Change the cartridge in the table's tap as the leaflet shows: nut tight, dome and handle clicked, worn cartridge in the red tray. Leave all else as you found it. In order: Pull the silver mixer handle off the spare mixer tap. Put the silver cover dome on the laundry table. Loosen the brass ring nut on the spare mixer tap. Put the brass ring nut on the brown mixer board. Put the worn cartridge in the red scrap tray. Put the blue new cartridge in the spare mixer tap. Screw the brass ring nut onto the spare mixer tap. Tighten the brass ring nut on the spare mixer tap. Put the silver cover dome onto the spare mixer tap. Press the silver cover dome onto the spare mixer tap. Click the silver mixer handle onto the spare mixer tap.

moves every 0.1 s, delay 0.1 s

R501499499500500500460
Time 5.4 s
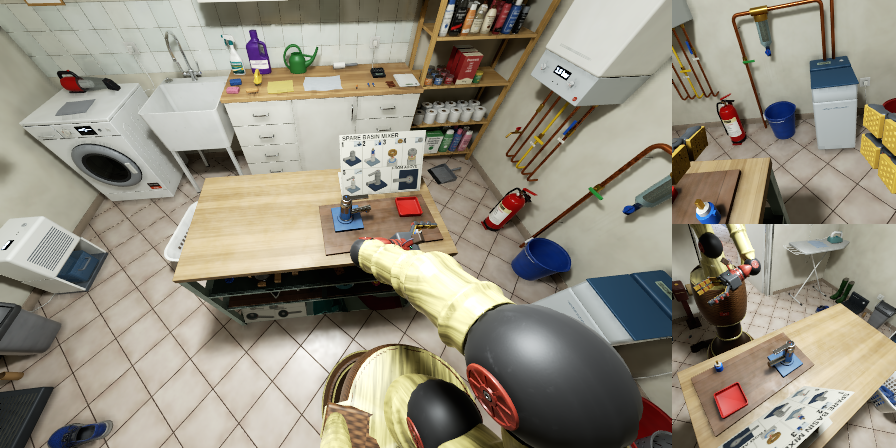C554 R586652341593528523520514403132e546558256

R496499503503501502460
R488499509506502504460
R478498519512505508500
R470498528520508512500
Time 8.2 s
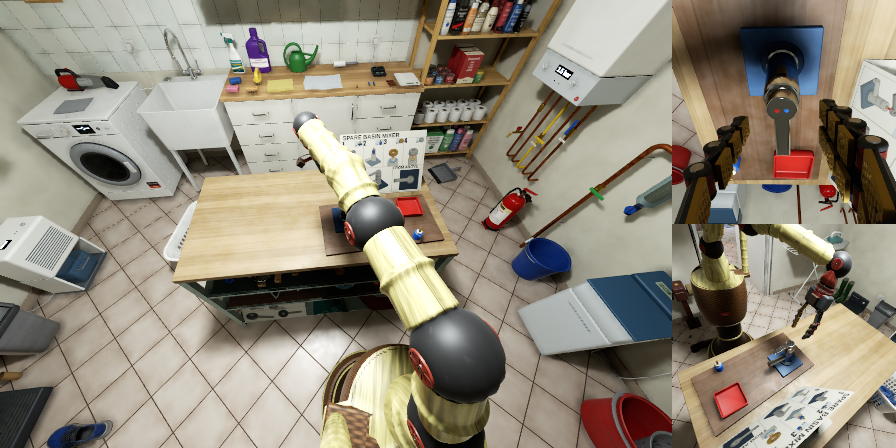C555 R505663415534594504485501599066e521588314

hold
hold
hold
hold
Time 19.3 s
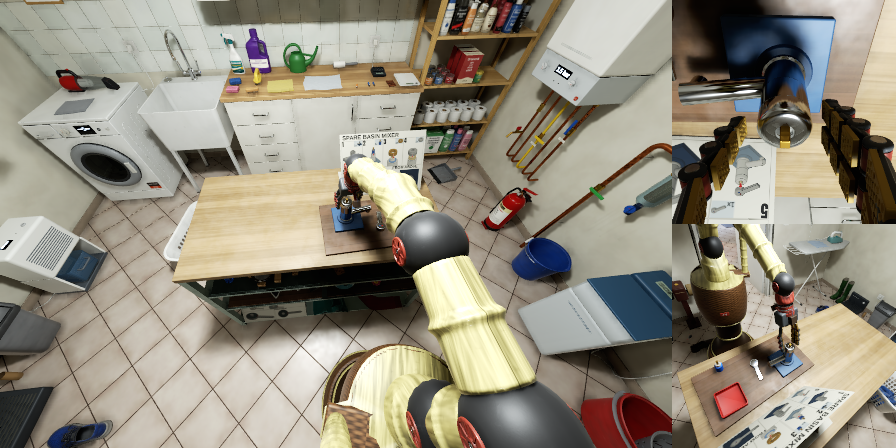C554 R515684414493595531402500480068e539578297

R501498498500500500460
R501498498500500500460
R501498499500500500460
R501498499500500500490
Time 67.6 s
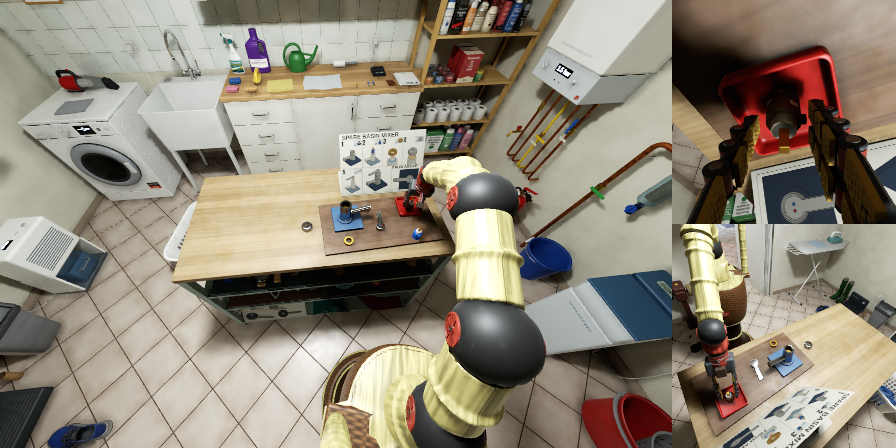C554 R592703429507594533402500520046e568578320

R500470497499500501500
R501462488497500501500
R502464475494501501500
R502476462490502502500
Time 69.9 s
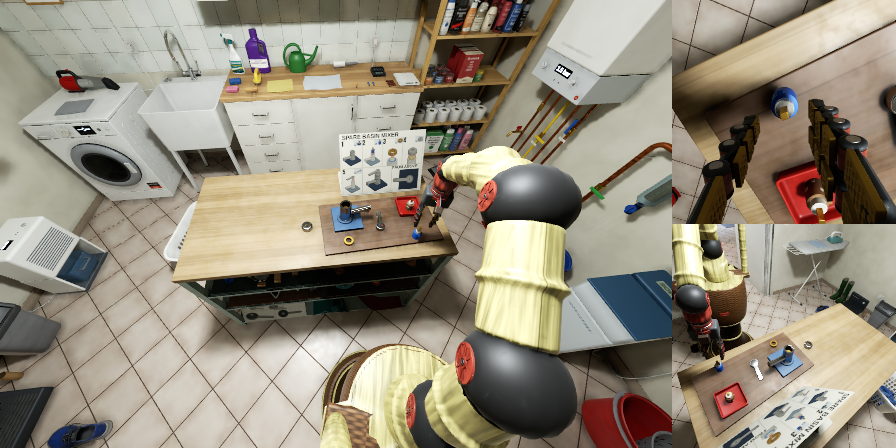C554 R592688390500600500404500527046e569562306

R501532501
R501526500
R500518498
R500510498
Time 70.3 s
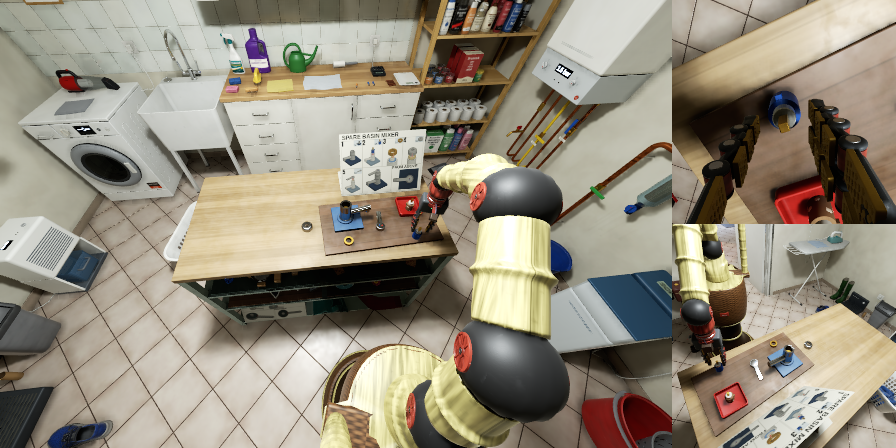C554 R593701391500600500404500527046e570568310

R500504498
hold
hold
hold
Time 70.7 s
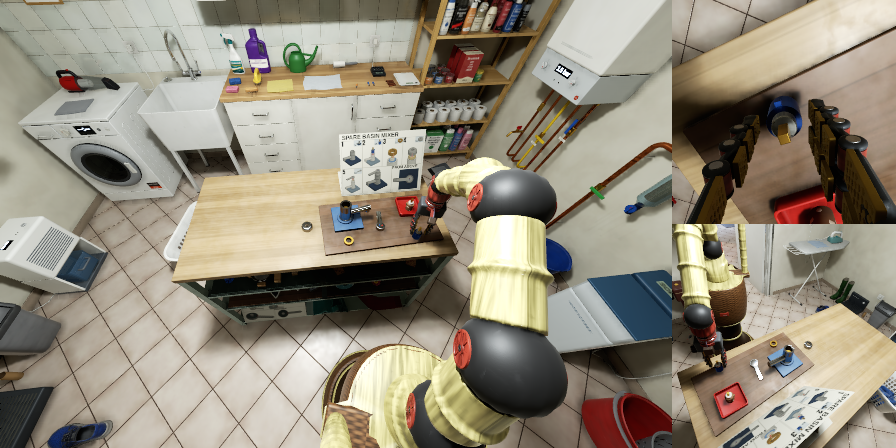C554 R593703391500600500404500527046e570568311

R501498499500500500460
R501498499500500500460
R500498499500500500460
hold
R500499499500500500460
hold
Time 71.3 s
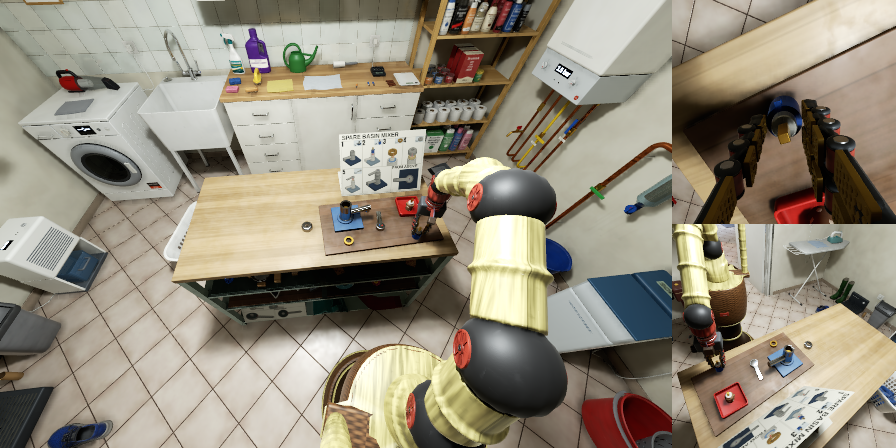C554 R593703391500600500404500527025e570568311

hold
hold
hold
hold
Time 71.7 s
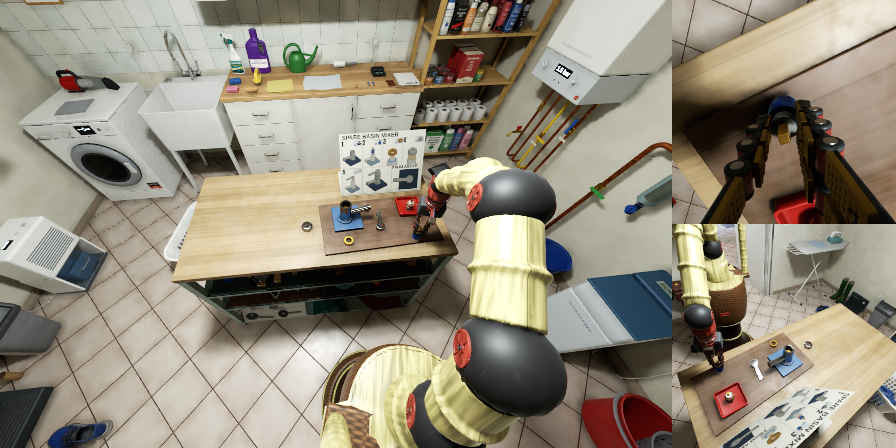C554 R593703391500600500404500527022e570568311

R501493499
R501483499
R500468499
R500456498
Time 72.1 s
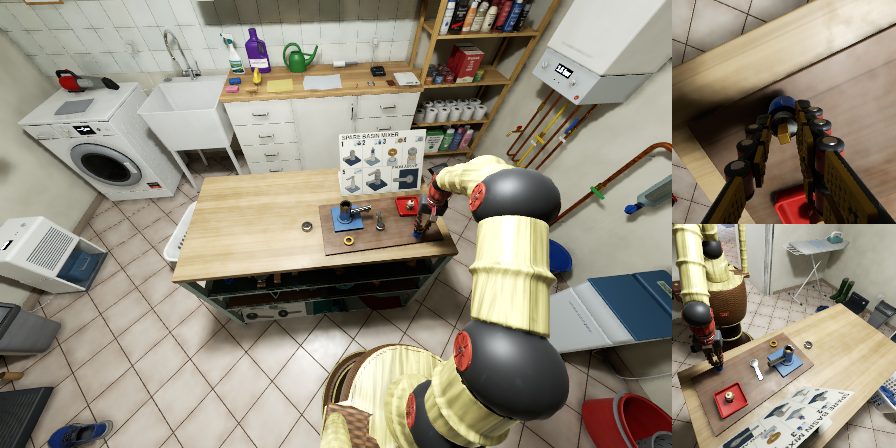C554 R593697391500600500404500527022e570565308

R499449498500503500500
R498447499500508501500
R491450502500513501500
R479455507499518500500
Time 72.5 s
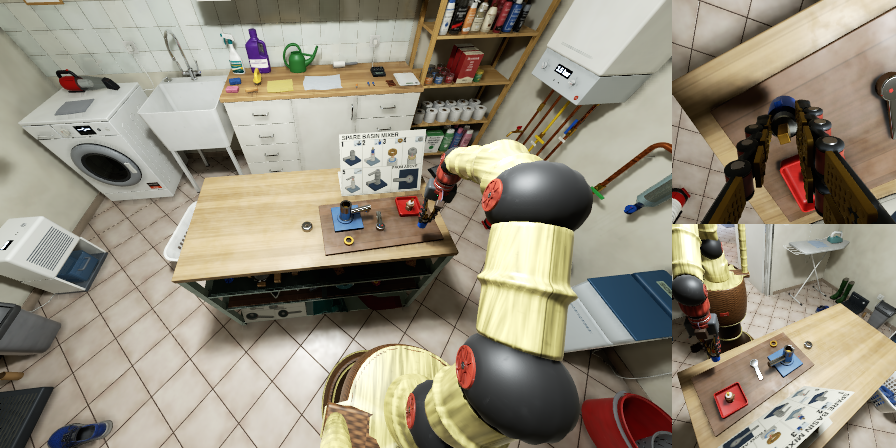C554 R591675392500600501407499537022e567556301

R465468511499521500500
R455482514500523500500
R451493514500525500500
R450496514500527501500
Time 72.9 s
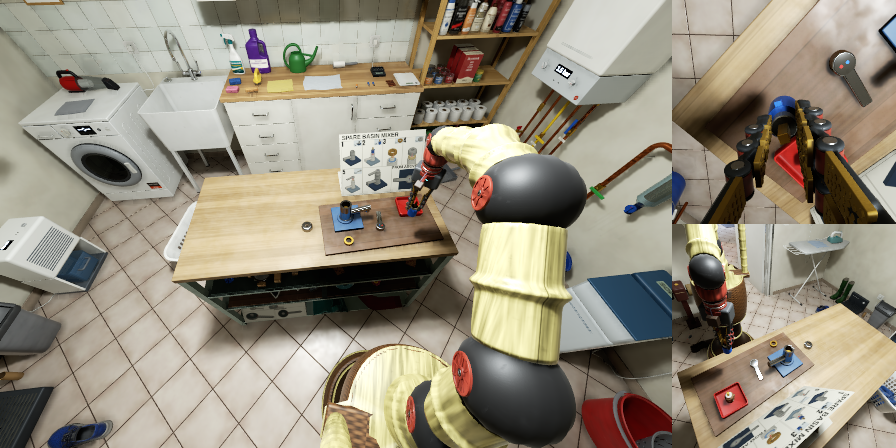C554 R574667397501600500425501566022e560554302

R450498514501527501500
R451499513501528501500
R451498514501528501500
R451498514500527501500
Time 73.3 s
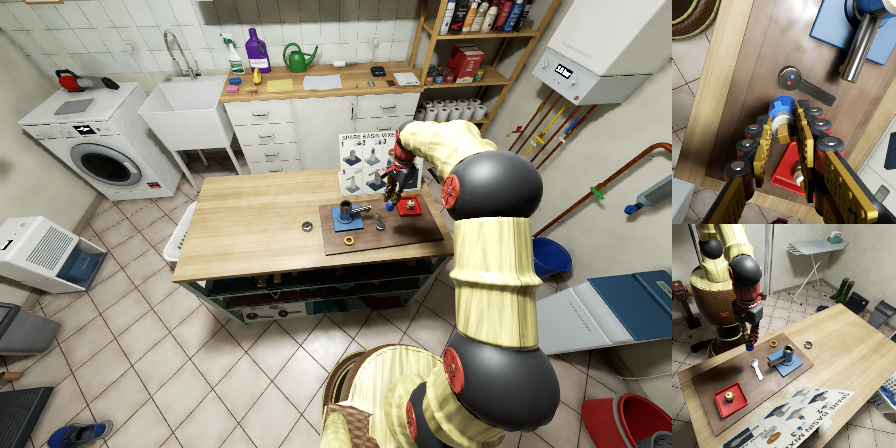C554 R549667405501600500463501593022e551556306

R451498514500526501500
R451499514501525501500
R451498514501523501500
R451498514501520501500
